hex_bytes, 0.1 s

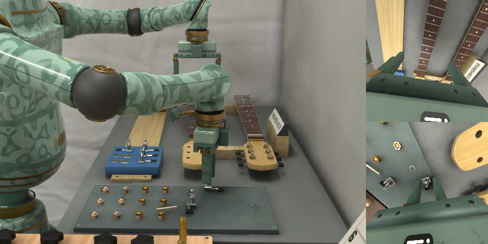R 56 433 1018, 0 100 0, 25 0 97, 30. L 41 305 1435, 0 100 -1, 100 0 -3, 110. Base. Camera 469, 0 29 96, 100 1 0

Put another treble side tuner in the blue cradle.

7FE801815800800800BA5800800800800800800000800800800
